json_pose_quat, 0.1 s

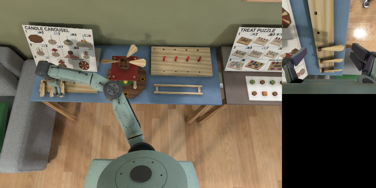R 651 498 98, 6 -2 -100, -100 5 -6, 120. Base. Camera 202 3 1236, 33 1 -94, 2 -100 0
{"arm": {"position": [0.651, 0.498, 0.098], "rotation": [0.017, -0.690, 0.723, -0.027], "gripper": 0.120}, "base": [0.000, 0.000, 0.000]}

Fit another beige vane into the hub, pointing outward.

{"arm": {"position": [0.646, 0.519, 0.083], "rotation": [0.024, -0.707, 0.707, -0.026]}}
